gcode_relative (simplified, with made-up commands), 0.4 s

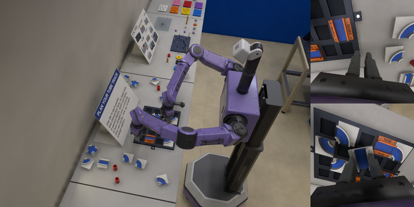R 445 46 89, -1 -1 -100, -48 88 0, 33. L 591 219 85, 0 0 -100, 31 95 0, 16. Base. Camera 340 1167 1425, 11 -68 -73, -98 -20 3

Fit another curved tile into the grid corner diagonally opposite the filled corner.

T1 G91 G1 X13.8 Y71.0 Z-10.0 A0.1 B-0.1 C-15.8 S0.0
T2 G91 G1 X24.5 Y60.6 Z-12.7 A0.1 B-0.3 C-13.2 S15.7
